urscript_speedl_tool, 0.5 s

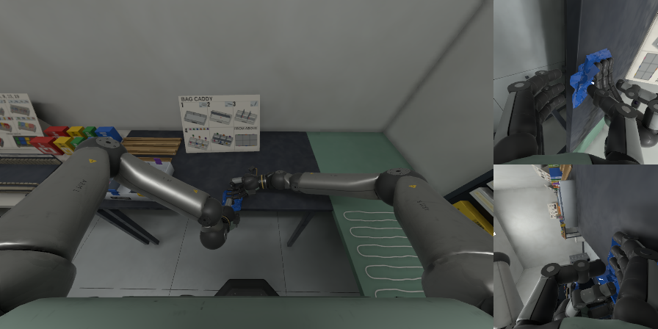R -91 597 396, -98 21 1, 21 98 -1, 20, tips 0 27 111, 23 65 147, 0 64 147, -23 64 147. L -63 656 316, 14 72 68, 2 -69 73, 36, tips 0 27 145, 23 -30 147, 0 -26 147, -23 -26 147. Base. Head 0 49. Camera 1431, 0 75 66, 100 0 0

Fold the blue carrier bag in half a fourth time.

speedl(in_tool([0.000, 0.000, 0.000, 0.00, 0.00, 0.00]), a=5) # right
rq_move(214) # right
set_thumb([0.000, 0.000, 0.000]) # right
set_index([0.000, 0.000, 0.000]) # right
set_middle([0.000, 0.000, 0.000]) # right
set_ring([0.000, 0.000, 0.000]) # right
speedl(in_tool([0.003, 0.003, -0.004, -0.03, 0.00, 0.01]), a=5) # left
rq_move(129) # left
set_thumb([0.000, 0.015, 0.000]) # left
set_index([0.000, -0.017, 0.000]) # left
set_middle([0.000, -0.017, 0.000]) # left
set_ring([0.000, -0.017, 0.000]) # left
set_base([0.000, 0.000, 0.000])
set_head([0.00, 0.00])
